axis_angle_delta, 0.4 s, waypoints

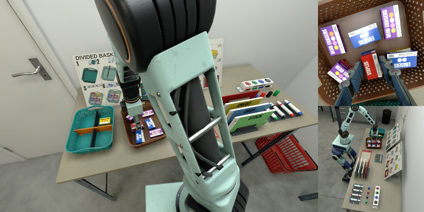R 390 203 45, -1 0 -100, -97 -26 1, 42. Base. Camera -2 128 615, 66 -6 -75, -9 -100 0

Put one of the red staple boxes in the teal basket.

position: 0.0 0.0 0.0; gripper: 3.2
base: 0.0 0.0 0.0
